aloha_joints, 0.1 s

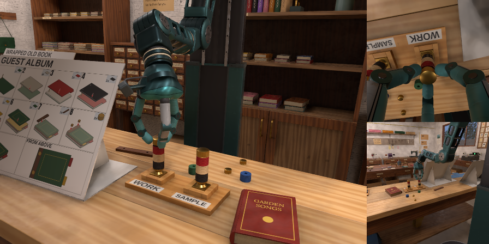R joints 7 16 83 27 -70 134, 525 -11 109, -1 -1 -100, -81 -58 2, 26, tips 0 -21 153, 19 11 153, -19 11 153. Torso joints 839. Base. Camera 1108 205 320, -93 -26 -27, -27 96 3
[0.126, 0.283, 1.441, 0.470, -1.225, 2.346, 0.18, 0.000, -0.021, 0.153, 0.019, 0.011, 0.153, -0.019, 0.011, 0.153, 0.839, 0.000, 0.000, 0.000]

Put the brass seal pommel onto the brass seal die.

[0.172, 0.374, 1.303, 0.653, -1.460, 1.886, 0.24, 0.000, -0.026, 0.153, 0.022, 0.013, 0.153, -0.022, 0.013, 0.153, 0.839, 0.000, 0.000, 0.000]
